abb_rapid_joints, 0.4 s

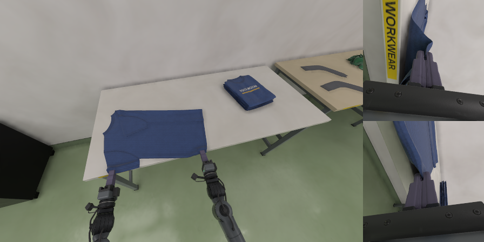R joints -19 6 -19 106 9 -7 90, 500 -125 820, 97 18 -18, 18 4 98, 3. L joints -30 49 -37 115 62 -5 -58, 381 364 843, 98 18 -9, 9 2 100, 3. Torso joints 398. Base. Head 0 54. Camera 233 0 1522, 58 0 -81, 0 -100 0
T_ROB_R: MoveAbsJ [-19.0,6.0,-18.9,106.2,9.3,-6.6,89.7], vmax, fine, tool0;
T_ROB_R: g_MoveTo 3.3;
T_ROB_L: MoveAbsJ [-29.8,49.4,-37.1,115.4,62.2,-4.6,-58.0], vmax, fine, tool0;
T_ROB_L: g_MoveTo 2.7;
Set_torso [398.2];
Set_base [0.0,0.0,0.0];
Set_head [0.0,54.4];

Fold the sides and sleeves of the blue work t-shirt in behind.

T_ROB_R: MoveAbsJ [-16.7,4.1,-18.5,112.8,10.4,-26.7,87.1], vmax, fine, tool0;
T_ROB_R: g_MoveTo 0.0;
T_ROB_L: MoveAbsJ [-31.2,58.2,-32.9,126.5,57.9,-20.2,-58.0], vmax, fine, tool0;
T_ROB_L: g_MoveTo 0.1;
